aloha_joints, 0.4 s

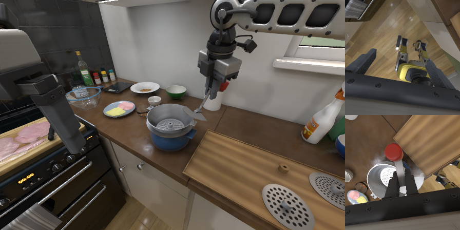R joints 122 30 -105 87 -73 90 -61, 500 -145 1179, 19 -5 -98, -89 -42 -15, 13. L joints 143 53 -95 126 -42 101 -104, 249 177 1232, 0 0 -100, 0 -100 0, 110. Torso joints 463. Base. Camera 128 -4 1354, 82 -4 -57, -4 -100 0
[2.497, 0.918, -1.661, 2.193, -0.732, 1.758, -1.807, 1.00, 2.135, 0.532, -1.829, 1.519, -1.275, 1.567, -1.069, 0.12, 0.463, 0.000, 0.000, 0.000]

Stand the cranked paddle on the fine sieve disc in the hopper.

[2.497, 0.918, -1.661, 2.193, -0.731, 1.758, -1.808, 1.00, 2.062, 0.118, -1.869, 1.115, -1.349, 1.613, -1.288, 0.00, 0.463, 0.000, 0.000, 0.000]
